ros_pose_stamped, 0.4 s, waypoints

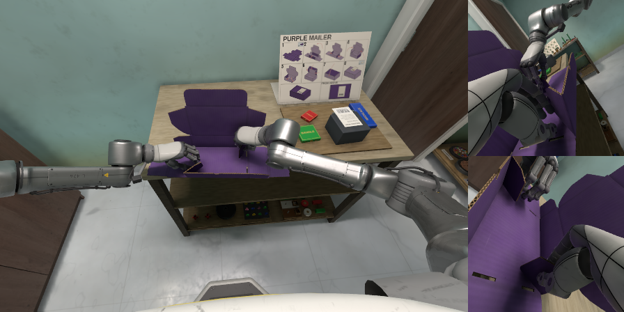R 634 -91 861, 35 0 -94, 43 89 16, 0, tips 18 45 132, 18 57 135, 7 49 68, -11 47 60. L 575 107 854, 11 -46 -88, -19 86 -47, 15, tips 16 -35 134, 25 -66 136, 6 -67 136, -12 -67 132. Base. Head -5 52. Camera 128 -7 1476, 61 -6 -79, -9 -100 0
right_pose: {position: {x: 0.6343, y: -0.0906, z: 0.8609}, orientation: {x: 0.230, y: 0.956, z: 0.041, w: 0.175}}
right_gripper: {position: 0.0000}
right_thumb: {thumb_x: 0.0179, thumb_y: 0.0453, thumb_z: 0.1319}
right_index: {index_x: 0.0177, index_y: 0.0574, index_z: 0.1352}
right_middle: {middle_x: 0.0069, middle_y: 0.0487, middle_z: 0.0680}
right_ring: {ring_x: -0.0109, ring_y: 0.0467, ring_z: 0.0600}
left_pose: {position: {x: 0.5754, y: 0.1072, z: 0.8542}, orientation: {x: -0.107, y: 0.964, z: -0.243, w: 0.029}}
left_gripper: {position: 0.0152}
left_thumb: {thumb_x: 0.0160, thumb_y: -0.0352, thumb_z: 0.1339}
left_index: {index_x: 0.0250, index_y: -0.0664, index_z: 0.1355}
left_middle: {middle_x: 0.0065, middle_y: -0.0667, middle_z: 0.1356}
left_ring: {ring_x: -0.0116, ring_y: -0.0671, ring_z: 0.1316}
base: {forward: 0.0000, left: 0.0000, turn_left: 0.000}
head: {pan: -0.092, tilt: 0.915}

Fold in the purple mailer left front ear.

right_pose: {position: {x: 0.6313, y: -0.0904, z: 0.8489}, orientation: {x: 0.229, y: 0.958, z: 0.037, w: 0.169}}
right_thumb: {thumb_x: 0.0203, thumb_y: 0.0715, thumb_z: 0.1187}
right_index: {index_x: 0.0248, index_y: 0.0248, index_z: 0.1170}
right_middle: {middle_x: 0.0068, middle_y: 0.0483, middle_z: 0.0677}
right_ring: {ring_x: -0.0109, ring_y: 0.0474, ring_z: 0.0595}
left_pose: {position: {x: 0.5753, y: 0.1067, z: 0.8533}, orientation: {x: -0.104, y: 0.965, z: -0.241, w: 0.025}}
left_gripper: {position: 0.0155}
left_thumb: {thumb_x: 0.0159, thumb_y: -0.0352, thumb_z: 0.1339}
left_index: {index_x: 0.0246, index_y: -0.0673, index_z: 0.1359}
left_middle: {middle_x: 0.0065, middle_y: -0.0672, middle_z: 0.1351}
base: {forward: 0.0000, left: -0.0001, turn_left: 0.000}
